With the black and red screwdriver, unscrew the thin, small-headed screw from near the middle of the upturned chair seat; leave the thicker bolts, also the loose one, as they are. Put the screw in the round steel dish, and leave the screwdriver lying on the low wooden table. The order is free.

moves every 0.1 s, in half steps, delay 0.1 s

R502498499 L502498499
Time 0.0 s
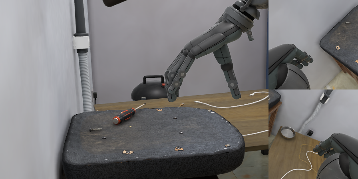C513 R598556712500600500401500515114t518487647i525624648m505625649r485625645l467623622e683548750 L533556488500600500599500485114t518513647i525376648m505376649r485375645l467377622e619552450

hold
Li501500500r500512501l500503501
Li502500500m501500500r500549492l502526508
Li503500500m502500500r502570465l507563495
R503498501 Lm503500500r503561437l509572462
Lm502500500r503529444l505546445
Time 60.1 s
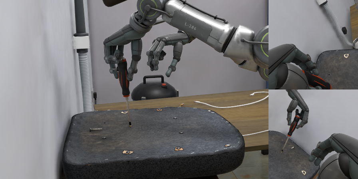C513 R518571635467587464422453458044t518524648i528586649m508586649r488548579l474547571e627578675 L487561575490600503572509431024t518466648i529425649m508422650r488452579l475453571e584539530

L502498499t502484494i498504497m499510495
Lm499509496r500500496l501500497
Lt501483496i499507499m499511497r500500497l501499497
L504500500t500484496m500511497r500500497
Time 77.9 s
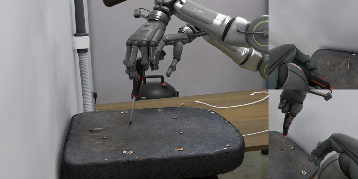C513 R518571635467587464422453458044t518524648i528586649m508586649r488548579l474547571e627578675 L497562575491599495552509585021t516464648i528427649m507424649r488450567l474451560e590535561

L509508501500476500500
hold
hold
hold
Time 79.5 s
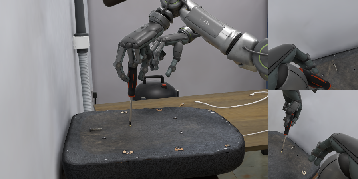C513 R518571635467587464422453458044t518524648i528586649m508586649r488548579l474547571e627578675 L493563573492600497593508536033t517469648i529420649m507418649r488449566l474451560e591548549

L478490505496614501500r500504506l501502507
L482490509497608503500
L487492510497600503500r500502504l501501505
L489492511499594503500l501501503
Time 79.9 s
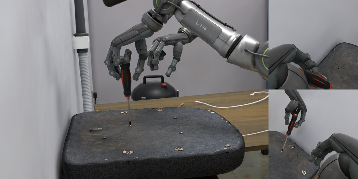C513 R518571635467587464422453458044t518524648i528586649m508586649r488548579l474547571e627578675 L489562574491600499595508470033t517470648i529419649m507418649r488453573l474453567e588548536

L493494509499582503500r500500502l500500502
L496494506501554502500i500499500r500500502l500500502
Lr500500502
L503496501503508501500
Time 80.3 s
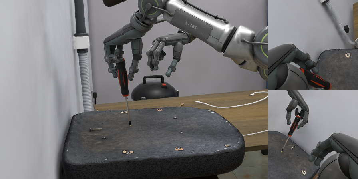C513 R518571635467587464422453458044t518524648i528586649m508586649r488548579l474547571e627578675 L487561575490600501573508432033t517470648i529419649m507418649r488453576l474453570e584539530

Lr500499502
hold
Lt501499500i500501500m500502500
Lt501495500i500505500m500506500r500500501
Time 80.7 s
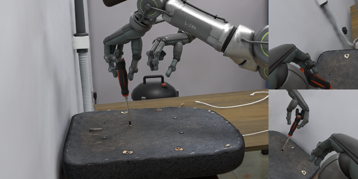C513 R518571635468587464422453458044t518524648i528586649m508586649r488548579l474547571e627578675 L487561575490599502572509431034t517470648i529418649m507418649r488452578l474453571e584539530

L504498500t500492500i500508500m500509500
Lt500491500i500510500m500505500
Lt500502500i500505500m501500500
Lt500500499i499500500m500502499
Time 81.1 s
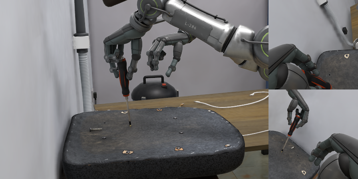C513 R518571635467587464422453458044t518524648i528586649m508586649r488548579l474547571e627578675 L487561575490599503572509431022t518465648i529426649m507423650r488452579l474453571e584539530

Lt501489497i499503499m500508497r500499498l501500499
Lt502480494i498506497m499511496r500500496l501500497
Lt502480494i499508497
L502500499m500511496r500500496l501499497
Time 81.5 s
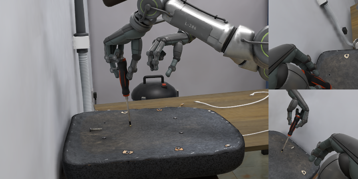C513 R518571635467587464422453458044t518524648i528586649m508586649r488548579l474547571e627578675 L487561575490599503572509431020t518464647i528427649m507425649r488452576l475453569e584539530

L504502499500492500500t501483495i499507498r500500497l501499497
L507506495502466499500r500500497
L510508492503438497500r500499497l500500497
L513510488503418497500t501479494i499508498m499512496r500499497l500500497
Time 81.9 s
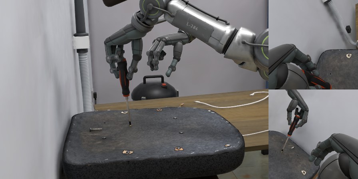C513 R518571635467587464422453458044t518524648i528586649m508586649r488548579l474547571e627578675 L487561575490599502579509439020t518463647i528428648m508425649r489452572l475452565e585541530

L517510489503406497500t503477492i498509497m499514494r500499497
L519510488504400499500t505475491r499499497l500499497
L522510491506390500500
L527510493506384500500r500499498
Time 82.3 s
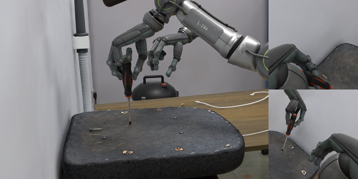C513 R518571635467587464422453458044t518524648i528586649m508586649r488548579l474547571e627578675 L490562573491600500599509490019t515463647i528429648m508425649r488451569l475452562e588549536

L532510498504380500500t506475492r500499498l500499499
L532510504503382501500
L529508508501396502500
L523508510498420501500t507475492r500499499
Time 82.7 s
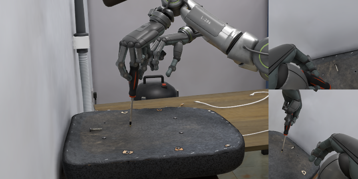C513 R518571635467587464422453458044t518524648i528586649m508586649r488548579l474547571e627578675 L494562573491600499582508556019t516463647i528429648m508425649r488450567l474451561e591548550

L516508509498442501500
L512508508499454498500
L512508508499456498500
L510508509499458498500
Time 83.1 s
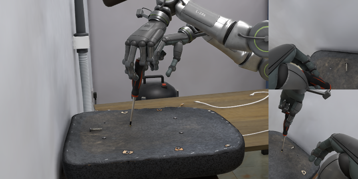C513 R518571635467587464422453458044t518524648i528586649m508586649r488548579l474547571e627578675 L497562575491599496557509582019t516463647i528429648m508425649r488449567l474451560e590539559

L511508506499462498500
hold
hold
L507508495500496500500
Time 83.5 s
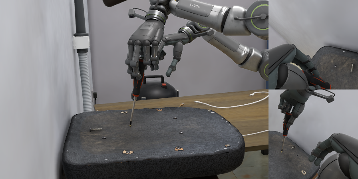C513 R518571635467587464422453458044t518524648i528586649m508586649r488548579l474547571e627578675 L497562576492599494541509591019t516463647i528429648m508425649r488449567l474451560e590525565

hold
hold
Lt507475491m498515494
L505508496499504498500t504484496i499505499m499509497
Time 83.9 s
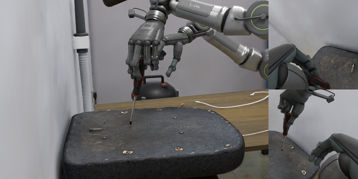C513 R518571635467587464422453458044t518524648i528586649m508586649r488548579l474547571e627578675 L497562576491599494540509591019t516463647i528429648m508425649r488449567l474451560e590525565

L501508493499518498500t501497500i500501500m500502500
L500508489499530498500t500501500i500499500m501500500
L498508486499538498500m501499500
L498508484499540496500t500501500i500499500
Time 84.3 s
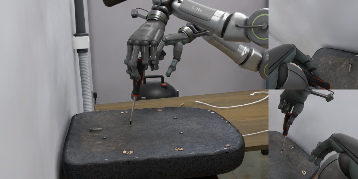C513 R518571635467587464422453458044t518524648i528586649m508586649r488548579l474547571e627578675 L497562575491599495550509586022t517465648i528427648m508423649r488449567l474451560e590531563

L497504486499542498500i500499500m500499500
L495502487499546498500t499504500i500496500m500496500
L487500488497566497500t500505500i500493500m500494500r500501502l500501502
L480496487497590497500t500505499i500492500m499495499r500502508l501502506
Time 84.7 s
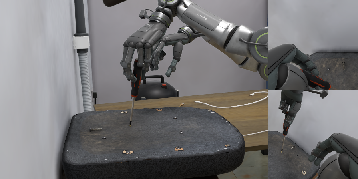C513 R518571635467587464422453458044t518524648i528586649m508586649r488548579l474547571e627578675 L496563574491600497571509570028t517468648i528424649m508421649r488449567l474451560e591542557

L475492491495608498500t501502500i500495501m499499500r500502506l500502504
L474488493496616500500i500499501l501502507
L477488501494616500500r500502504
L481488506494612502500i500501500l501500505
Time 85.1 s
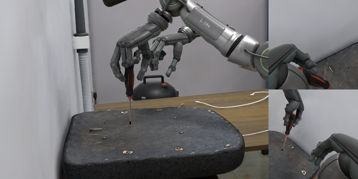C513 R518571635467587464422453458044t518524648i528586649m508586649r488548579l474547571e627578675 L491562573492600498599508514035t517471648i528418649m507418649r488451573l474453567e590550545

L484490509497606503500r500501503l500500502
L487492510499600503500r500500502l500500501
L489492511499594503500l500500501
L493494509499574503500r500499502
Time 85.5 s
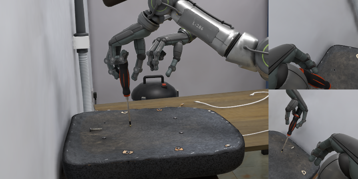C513 R518571635467587464422453458044t518524648i528586649m508586649r488548579l474547571e627578675 L488561574491600500587508452034t517471648i528419649m507418649r488453577l474454570e586546533

L498494505501544504500
hold
hold
hold
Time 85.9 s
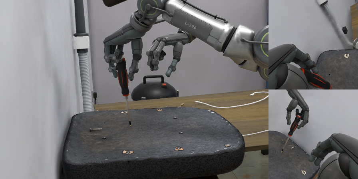C513 R518571635467587464422453458044t518524648i528586649m508586649r488548579l474547571e627578675 L487561575490599502572509431034t517471648i528419649m507418649r488452579l474453571e584539530

hold
Lt500497500i500504500m500504500
Lt500494500i500508500m500508500
Lt500491500i500506500m500507500
Lt500491501i500506500m500506500
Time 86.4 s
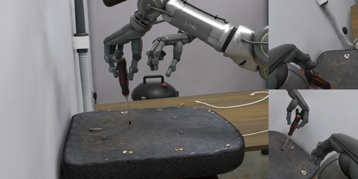C513 R518571635468587464422453458044t518524648i528586649m508586649r488548579l474547571e627578675 L487561575490599502572509431029t518468648i528422649m507422650r488452579l474453571e584539530

Lt501498499i500503499m500503499
Lt502489496i499508497m500508496r500500497l501500498
Lt502479492i498511496m500512494r500500496l501500497
Lt502479493i498509497
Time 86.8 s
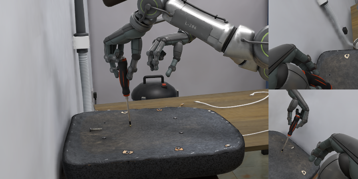C513 R518571635467587464422453458044t518524648i528586649m508586649r488548579l474547571e627578675 L487561575490599502572509431022t518466648i528427649m507425649r488452578l475453571e584539530

Lt501482495m499509497r500500496l501500497
L504500500t501483495l501499497
L506504498500484500500i499508498r500500497
L508506493501456497500r500500497l500500497
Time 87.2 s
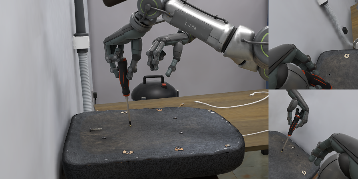C513 R518571635468587464422453458044t518524648i528586649m508586649r488548579l474547571e627578675 L487561575490599502572509431020t518464647i528427649m507426649r489452573l475453567e584539530

L511508489503430497500t501481495m500510496r500499497l500500497
L513510488505412496500t502479493i498509497m500512495r499499497
L517508489506402498500t503476492i498510497m500513495r499499497l500499497
L522508489504394499500t504475491m500513494
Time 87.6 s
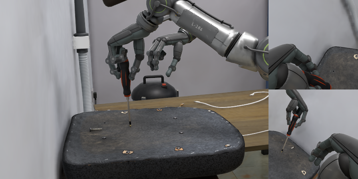C513 R518571635467587464422453458044t518524648i528586649m508586649r488548579l474547571e627578675 L488561574491600501591509459020t517464647i528429649m507425649r489452570l475453563e587546532

L525510492504388500500r500499498
L528510495504382500500r500498498l500499499
L533510502504382500500
L533508506504384500500
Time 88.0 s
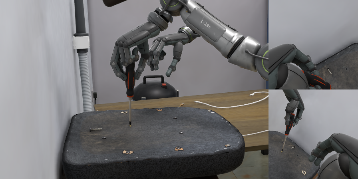C513 R518571635467587464422453458044t518524648i528586649m508586649r488548579l474547571e627578675 L492562572491600500597509523019t517464647i528429649m508425649r488450567l474452561e590551544

L527508508501404502500
L519508510498430501500
L515508509497448499500
L512508508499456498500
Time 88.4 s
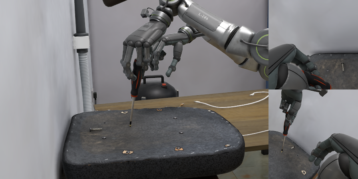C513 R518571635467587464422453458044t518524648i528586649m508586649r488548579l474547571e627578675 L496562574490599497568509573019t517464647i528429649m508425649r488450567l474451561e591542556

L512508508501458497500
L510508509500458500500
L510508504500468500500
hold
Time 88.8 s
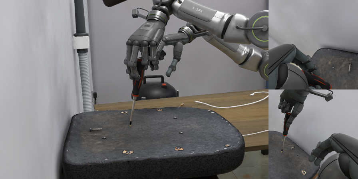C513 R518571635467587464422453458044t518524648i528586649m508586649r488548579l474547571e627578675 L497562575491599495547509588019t517464647i528429649m508425649r488450567l474451561e590530563

hold
hold
hold
L502508495501512497500t504478493i498509497m499513495r500499500
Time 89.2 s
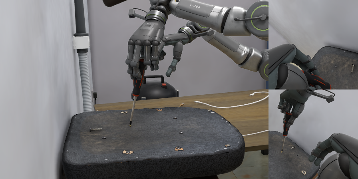C513 R518571635467587464422453458044t518524648i528586649m508586649r488548579l474547571e627578675 L497562576491599494540509591019t517464647i528429649m508425649r488450567l474451561e590525565

L501508491499526498500t502490498i499504499m499506498
L498508486499536498500t500501500i500499500m501500500r500501500
L498508486499540498500m500499500r500501500
L497506486499542496500i500499500
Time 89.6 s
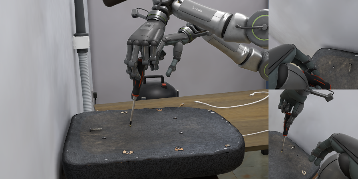C513 R518571635467587464422453458044t518524648i528586649m508586649r488548579l474547571e627578675 L497562575491599495551509586021t517465647i528428649m507425649r488449567l474451561e590533562

L495504487499542498500t500501500i500499500m500499500
L488500487499560496500t500502500i500498500m500498500
L482498488497584497500t499505500i500494500m500494500r500500502l500501502
L477494490495604498500t500506500i499492500m500495500r500503503l501503503
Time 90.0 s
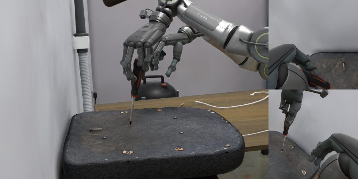C513 R518571635467587464422453458044t518524648i528586649m508586649r488548579l474547571e627578675 L496563574491600497572509569025t517466647i529425649m508423649r488450567l474451561e591544556

L475492493495614498500t501503500m500497500r500502507l501502506
L476490499494616500500i500497500r500501505
L478490505494614500500t501499501r500500504l500500503
L481490507496610501500i500501500r500500502l500500502
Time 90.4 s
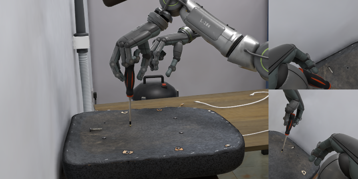C513 R518571635467587464422453458044t518524648i528586649m508586649r488548579l474547571e627578675 L491562573492600498599508511035t518471647i528418649m508418649r488452573l475453566e589550542

L487490510499602503500r500500502l500500502
L489492511499596503500r500500502
L493494509500582504500r500500503l501500502
L496494506501554504500l501500502
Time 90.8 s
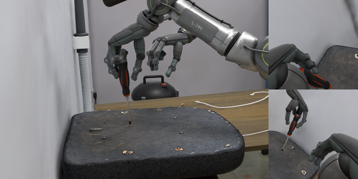C513 R518571635467587464422453458044t518524648i528586649m508586649r488548579l474547571e627578675 L488561575491600500586507450034t518470648i528419649m508418649r489452575l474453568e586544532

Lr500500502
Ll500500501
hold
hold
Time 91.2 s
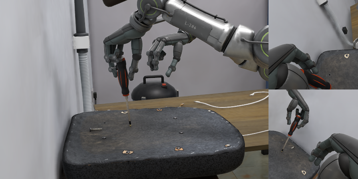C513 R518571635467587464422453458044t518524648i528586649m508586649r488548579l474547571e627578675 L487561575490599502572509431034t518470648i528419649m508418649r489452578l475453570e584539530

Lt500497500i500502500m500502500
Lt500493500i500505500m500506500
Lt500494500i500509500m500509500
Lt500494500i500505500m500505500
Lt500500499i500505500m500500499
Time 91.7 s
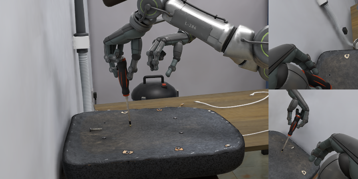C513 R518571635468587464422453458044t518524648i528586649m508586649r488548579l474547571e627578675 L487561575490599503572509431026t518466649i528423649m508422650r489452578l475454571e584539530

Lt500491497i500502499m500504498
Lt501481495i499507498m499510497r500499497l500499498
Lt502475493i498509497m499513496r500500496l501500497
Lt502480494i499508497m499511496l501499497
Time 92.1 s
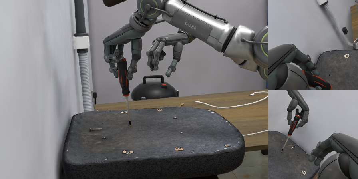C513 R518571635468587464422453458044t518524648i528586649m508586649r488548579l474547571e627578675 L487561575490599503572509431023t518465648i528426649m508423649r489452578l475453570e584539530

L504500500i499509497r500500497l501499497
L504504499500490500500r500500497l501499497
L507506495501464497500r499500497
L510508492503436497500t502480494r499499497l500500497
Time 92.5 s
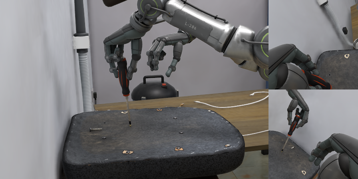C513 R518571635467587464422453458044t518524648i528586649m508586649r488548579l474547571e627578675 L487561575490599503573509432022t518464648i528426649m507424649r489452573l475452566e584539530

L513508488503416497500t502477493i498511497m500512495r500499497
L516508487504406499500t504475492i498512496m500513495r500499497l500500497
L519508488504398499500t506474491m500514494r500499497l500499497
L524508490506390500500
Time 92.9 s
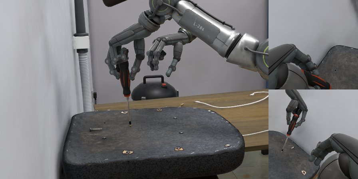C513 R518571635467587464422453458044t518524648i528586649m508586649r488548579l474547571e627578675 L489561574491600501595509469021t514464647i529427649m507424649r489451569l475452563e587548534

L528508495506384500500t508474491r499499498
L532508500504380500500
L533508506504382500500t509474491r500498499l500499500
L530508510503398501500
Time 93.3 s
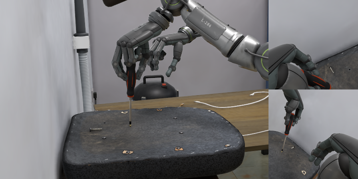C513 R518571635467587464422453458044t518524648i528586649m508586649r488548579l474547571e627578675 L493562572491600500593508535020t515464647i529428648m508424649r488450567l474451561e590550546

L523508510501422502500
L516508509498442501500
L512508508497454499500
L510508509499456498500
